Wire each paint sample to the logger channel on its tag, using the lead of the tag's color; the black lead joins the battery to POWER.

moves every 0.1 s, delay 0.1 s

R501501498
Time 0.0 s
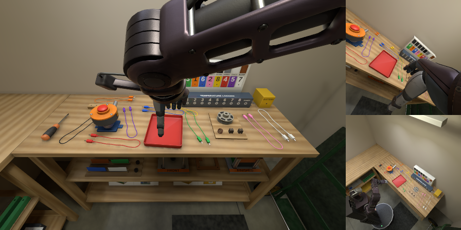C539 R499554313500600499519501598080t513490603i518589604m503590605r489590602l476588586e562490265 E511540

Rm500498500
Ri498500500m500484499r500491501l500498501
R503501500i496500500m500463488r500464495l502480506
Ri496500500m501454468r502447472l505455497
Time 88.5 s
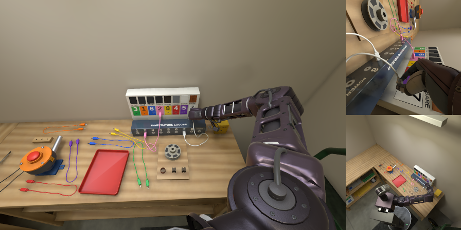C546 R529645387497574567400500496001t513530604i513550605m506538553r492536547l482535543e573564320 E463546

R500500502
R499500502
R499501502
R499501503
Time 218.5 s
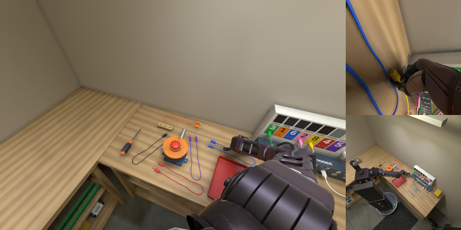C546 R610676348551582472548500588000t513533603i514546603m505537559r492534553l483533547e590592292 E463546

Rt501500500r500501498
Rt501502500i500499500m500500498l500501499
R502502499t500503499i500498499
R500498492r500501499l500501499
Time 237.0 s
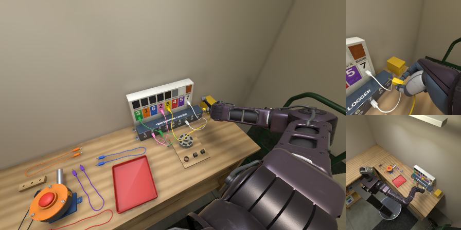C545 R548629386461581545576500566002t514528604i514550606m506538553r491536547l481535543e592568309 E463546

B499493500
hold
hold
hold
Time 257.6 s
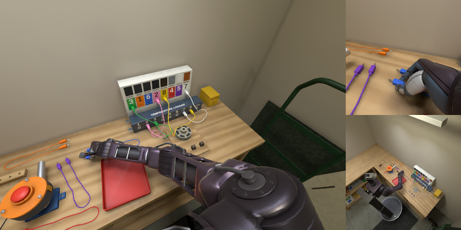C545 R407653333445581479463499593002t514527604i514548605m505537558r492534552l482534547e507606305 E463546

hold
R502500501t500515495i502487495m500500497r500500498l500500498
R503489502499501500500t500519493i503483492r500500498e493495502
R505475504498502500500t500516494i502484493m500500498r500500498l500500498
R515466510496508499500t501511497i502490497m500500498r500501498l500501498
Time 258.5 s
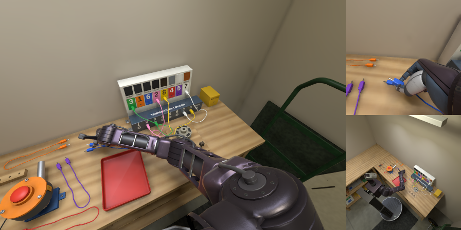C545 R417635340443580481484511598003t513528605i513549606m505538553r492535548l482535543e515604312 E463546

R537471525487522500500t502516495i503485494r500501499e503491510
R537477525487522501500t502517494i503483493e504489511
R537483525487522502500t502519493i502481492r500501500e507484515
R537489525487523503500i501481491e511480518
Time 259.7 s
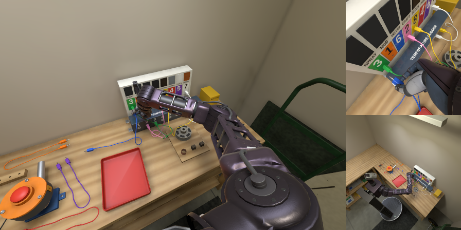C545 R461618372423563509557562554003t515528604i513549605m505538553r492536547l482535543e545584329 E463546

R542502529493520509500e517496498
R533507528495516508500
R522512526496511506500t500510497i502491497
R508515521498506503500
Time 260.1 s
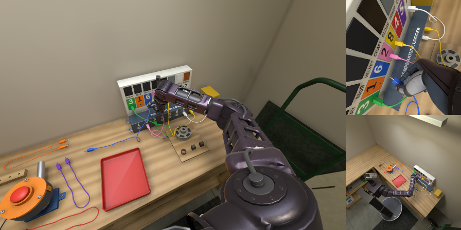C545 R476619384420555524560573533003t515528604i513549605m505538553r492536547l482535543e555581329 E463546

R500515515t500509497i501491497
R497510508
hold
hold
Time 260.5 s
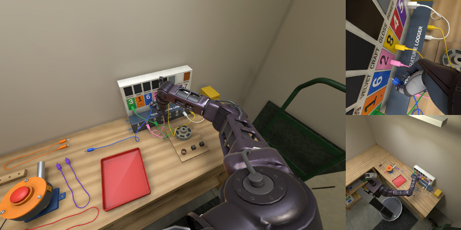C545 R477624389420554526560575530003t515528604i513549605m505538553r492536547l482535543e552583329 E463546

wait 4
R501502501
hold
hold
R501502501
hold
hold
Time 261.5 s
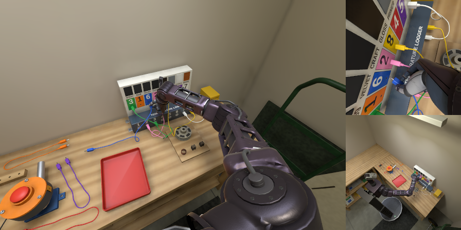C545 R476624389420554526560574530003t515528604i513549605m505538553r492536547l482535543e552583329 E463546

hold
R501501501502495501500
R502501502505490502500
R503501502506488503500
R503501502505489503500t499508498
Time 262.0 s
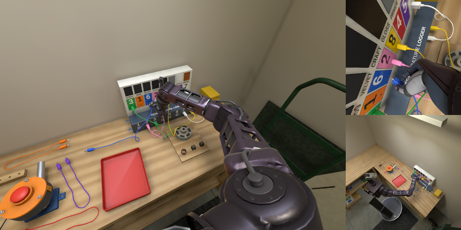C545 R477624389418552523557574536003t515528604i513549605m505538553r492536547l482535543e553583328 E463546

R502502502503492502500
hold
hold
hold
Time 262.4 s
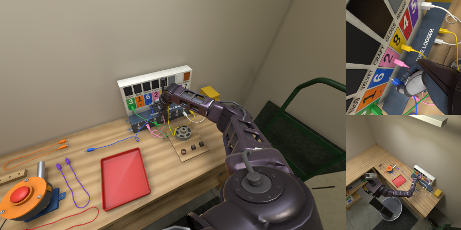C545 R477624389414549516550573546003t514527604i513548605m505538553r492536547l482535543e555583328 E463546

hold
R501503503495497498500
R500504505492495496500
R499504506493496497500
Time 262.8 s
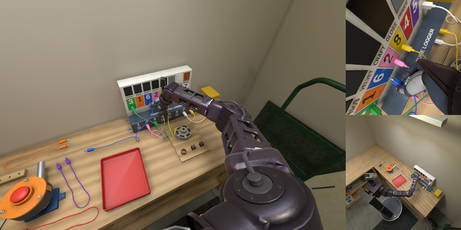C545 R477624390415551512550574544003t513527604i513548605m505538553r492536547l482535543e554583328 E463546

R499502505t500511496i502489496
R500502505t500513496i502487496
R499501506t501515495i503486494
Rt501517494i503484493
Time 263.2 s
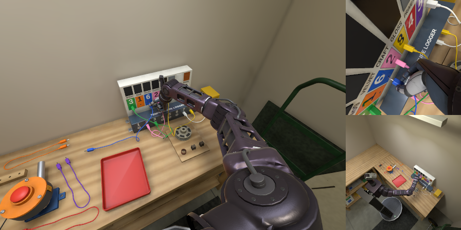C545 R476624391415553508551575542003t513528604i513548606m505538552r492536547l482535543e551582330 E463546

R499502505t502519493i504482492
R500503506500499500500t502520493i503481492
hold
hold
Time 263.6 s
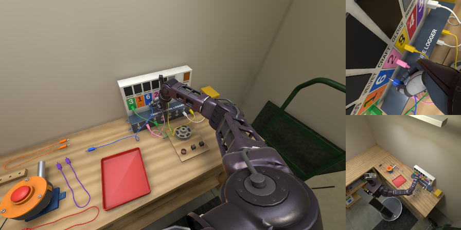C545 R476624392416553508551575542002t513528604i513547605m505538552r492536547l482535543e549582330 E463546

hold
R502502501
R503501497
R503502496
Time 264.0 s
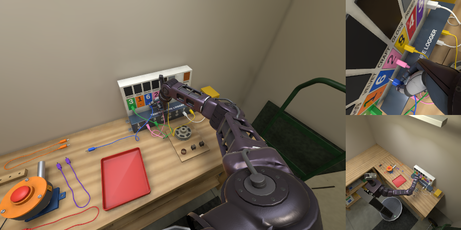C545 R476624391416553508551575542002t513528604i514547606m505538552r492536547l482535543e550582330 E463546

R504501497t501515495i502486494
Rt500510497i501491497
Rt501510497
hold
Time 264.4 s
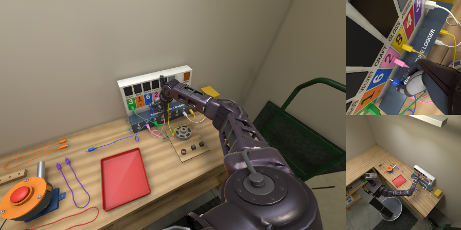C545 R477624390416553508551575542003t512528604i513548606m505538552r492536547l482535543e552582329 E463546

R501502501
hold
hold
R501505502
R501507504
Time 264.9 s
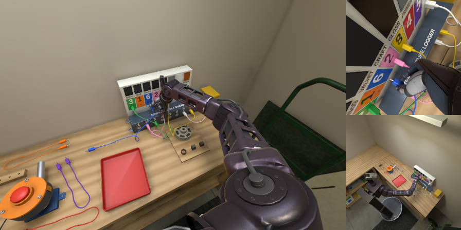C545 R477624390416553508551575542003t513528604i513549606m505538552r492536547l482535543e552582329 E463546

R500506506
R499504507
R498502506t501511497i502489496
R498502506t501513496i502487495
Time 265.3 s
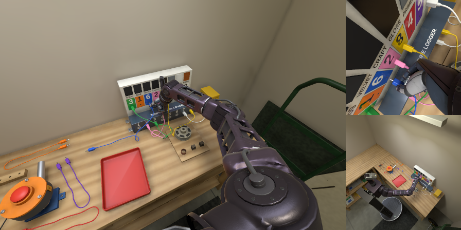C545 R477626391416553508551575542003t513528604i513548606m505538552r492536547l482535543e550582330 E463546

R498502507t502515495i503485494
Rt502517494i503483493
Rt502519493i503482492
Rt502521492i504480491
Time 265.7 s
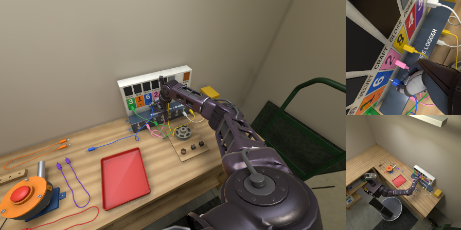C545 R476625392416553508551575542002t513528604i513548606m505538552r492536547l482535543e549583330 E463546

hold
hold
hold
hold
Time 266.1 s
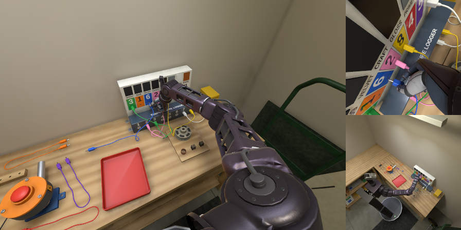C545 R476625392416553509551575542002t511528604i513548606m505538552r492536547l482535543e549583330 E463546

R501502501
R502502498
R502502497
R503502498
R503502499
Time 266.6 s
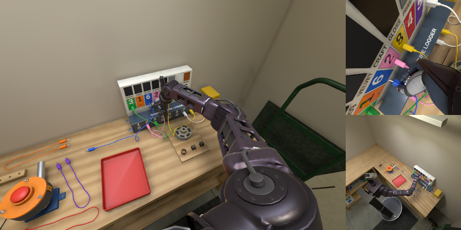C545 R477625390416553508551575542002t511528604i513547606m505538552r492536547l482535543e551583329 E463546

Rt503518494i503483493
Rt502512497i502489496
Rt502510497i501490496
hold
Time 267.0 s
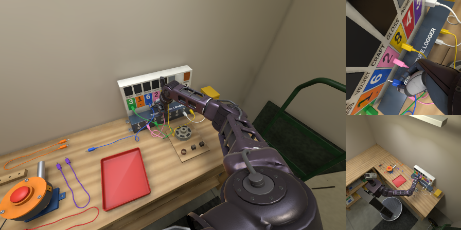C545 R477626390416553508551575542002t511528604i515548606m505538552r492536547l482535543e552583329 E463546

Rt502511497
hold
hold
R502503503
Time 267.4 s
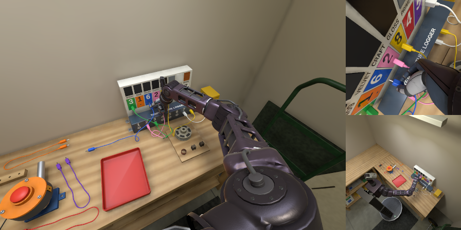C545 R477625390416553508551575543003t511527605i513548605m505538552r492536547l482535543e552583329 E463546

R502505505
R501505507
R500503507t502512496i502489496
R499503507t502514496i502487496
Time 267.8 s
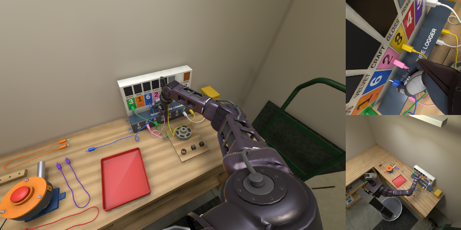C545 R477626391416553508551575543003t511527605i513548605m505538552r492536547l482535543e551583329 E463546

R499503507t503516495i503485495
R498502507t503518494i503484493
R498501507t503521493i503481492
Rt503523492i503480491
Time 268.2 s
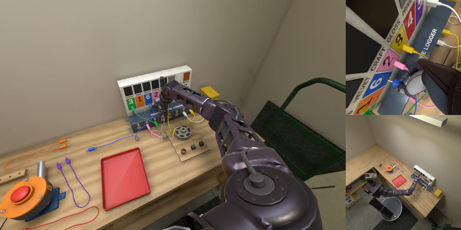C545 R477627392416553508551575542002t511527605i515547606m505538552r492536547l482535543e549583330 E463546

hold
Ri504479490
hold
hold
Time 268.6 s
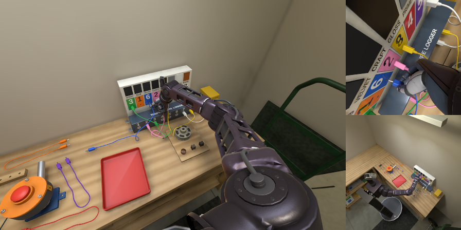C545 R477626393416553509552575542002t511528605i513547606m505538552r492536547l482535543e549583330 E463546

R501502502
R503502498
R503502497
R503502498
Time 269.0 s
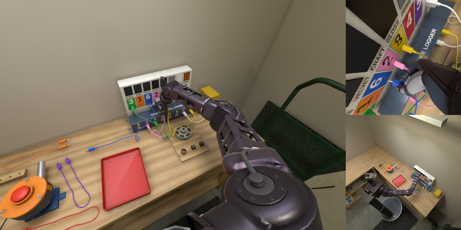C545 R477626391416553509551575542002t511528605i514547606m505538552r492536547l482535543e551583329 E463546

hold
hold
hold
Rt503517495i502484494
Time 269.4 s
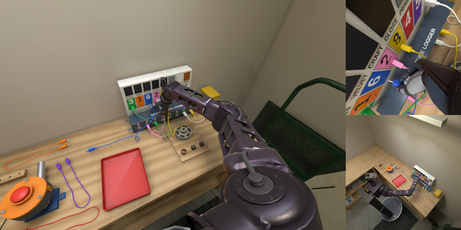C545 R478626390416553508551575542002t511528605i514547606m505538552r492536547l482535543e552583329 E463546

Rt503515495i502486495
Rt503513496i502488496
Ri502488496
hold
